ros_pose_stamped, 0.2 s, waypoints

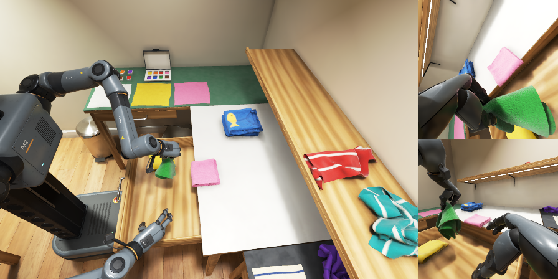R 524 -280 876, 5 71 -70, 94 20 27, 89, tips 17 -6 123, 28 100 125, 6 99 125, -13 40 66. L 600 -15 932, -15 42 -89, -99 -13 11, 7, tips 13 -22 124, 23 -45 123, 6 -46 123, -14 -43 56. Base. Camera 656 -577 1721, 14 62 -77, 99 -15 5
right_pose: {position: {x: 0.5242, y: -0.2800, z: 0.8756}, orientation: {x: -0.541, y: -0.746, z: -0.331, w: 0.205}}
right_gripper: {position: 0.0892}
right_thumb: {thumb_x: 0.0165, thumb_y: -0.0060, thumb_z: 0.1235}
right_index: {index_x: 0.0284, index_y: 0.1000, index_z: 0.1249}
right_middle: {middle_x: 0.0056, middle_y: 0.0994, middle_z: 0.1249}
right_ring: {ring_x: -0.0131, ring_y: 0.0405, ring_z: 0.0663}
left_pose: {position: {x: 0.5996, y: -0.0152, z: 0.9318}, orientation: {x: -0.722, y: 0.652, z: 0.203, w: 0.108}}
left_gripper: {position: 0.0072}
left_thumb: {thumb_x: 0.0129, thumb_y: -0.0216, thumb_z: 0.1237}
left_index: {index_x: 0.0233, index_y: -0.0448, index_z: 0.1229}
left_middle: {middle_x: 0.0056, middle_y: -0.0459, middle_z: 0.1228}
left_ring: {ring_x: -0.0136, ring_y: -0.0428, ring_z: 0.0562}
base: {forward: 0.0000, left: 0.0000, turn_left: 0.000}

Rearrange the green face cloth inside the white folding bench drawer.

right_pose: {position: {x: 0.5320, y: -0.2306, z: 0.8856}, orientation: {x: -0.620, y: -0.653, z: -0.407, w: 0.154}}
right_gripper: {position: 0.0932}
right_thumb: {thumb_x: 0.0167, thumb_y: -0.0089, thumb_z: 0.1235}
right_index: {index_x: 0.0284, index_y: 0.1024, index_z: 0.1249}
right_middle: {middle_x: 0.0056, middle_y: 0.1024, middle_z: 0.1247}
right_ring: {ring_x: -0.0135, ring_y: 0.0405, ring_z: 0.0660}
left_pose: {position: {x: 0.5997, y: -0.0153, z: 0.9318}, orientation: {x: -0.721, y: 0.653, z: 0.203, w: 0.109}}
left_gripper: {position: 0.0000}
left_thumb: {thumb_x: 0.0217, thumb_y: -0.0660, thumb_z: 0.1063}
left_index: {index_x: 0.0215, index_y: -0.0278, index_z: 0.1139}
left_middle: {middle_x: 0.0056, middle_y: -0.0296, middle_z: 0.1119}
left_ring: {ring_x: -0.0132, ring_y: -0.0411, ring_z: 0.0576}
base: {forward: -0.0005, left: 0.0000, turn_left: 0.000}
